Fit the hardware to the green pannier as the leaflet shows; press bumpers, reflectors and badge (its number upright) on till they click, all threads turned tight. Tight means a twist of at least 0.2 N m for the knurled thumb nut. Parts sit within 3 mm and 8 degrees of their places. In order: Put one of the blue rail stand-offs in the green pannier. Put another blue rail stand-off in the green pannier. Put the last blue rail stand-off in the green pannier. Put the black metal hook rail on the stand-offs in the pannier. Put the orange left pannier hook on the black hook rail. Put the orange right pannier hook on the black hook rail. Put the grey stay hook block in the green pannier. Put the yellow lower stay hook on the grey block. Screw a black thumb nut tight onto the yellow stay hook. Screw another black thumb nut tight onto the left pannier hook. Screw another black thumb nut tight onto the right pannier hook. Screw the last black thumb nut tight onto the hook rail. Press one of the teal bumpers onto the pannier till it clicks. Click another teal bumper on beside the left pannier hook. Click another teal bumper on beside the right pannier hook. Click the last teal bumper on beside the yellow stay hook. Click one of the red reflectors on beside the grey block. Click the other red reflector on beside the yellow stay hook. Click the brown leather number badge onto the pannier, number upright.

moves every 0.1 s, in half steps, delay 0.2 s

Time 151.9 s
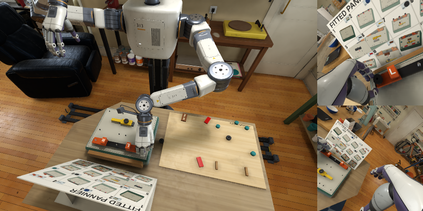C551 R408580393500600500479500402096t515488623i521606624m504606625r487607622l472604602e352571460 L479665322500600499503501600026t517471624i523428626m506431625r490460566l479461559e560600368

L439502505i501508499
L457500483i500508499e456496495
L482500458i500502500m500507498
L515498456i500499500
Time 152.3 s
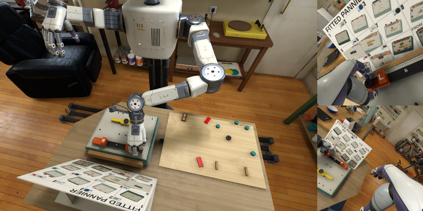C551 R407580393500600500479500402096t515488623i521606624m504606625r487607622l472604602e352571460 L469665322500600500504500600030t515475625i524432625m506428626r490460566l479461559e550601367

L539500477
L553502493m500499500
L558500501
L546502522t491496499
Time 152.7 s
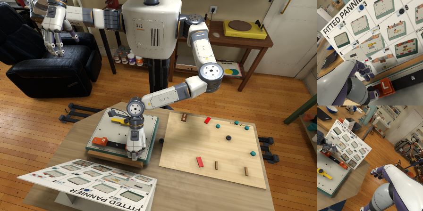C551 R407580394500600500479500402096t515488623i521606624m504606625r487607622l472604602e352571460 L473665317499600500504500600033t523480625i524431625m506431625r490460566l479461559e553601367

L522502543t491492498e528498505
L485502542t497497499e494496498
L459500522t501500500
L441502511
